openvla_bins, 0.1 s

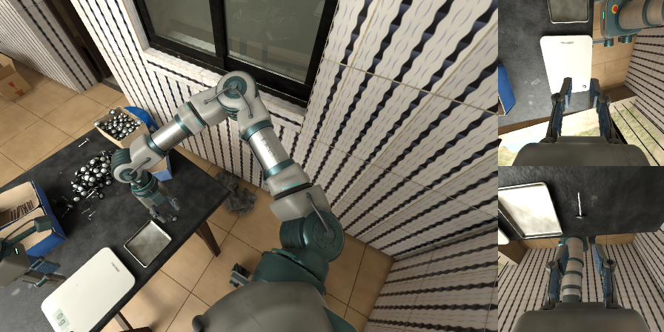R -253 143 711, 20 66 72, 66 -64 40, 42. L -449 248 518, 20 59 79, 72 46 -52, 30. Base. Camera 790, 0 -53 -85

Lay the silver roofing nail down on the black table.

130 124 120 128 128 128 112 128 128 128 128 128 128 80 128 128 128
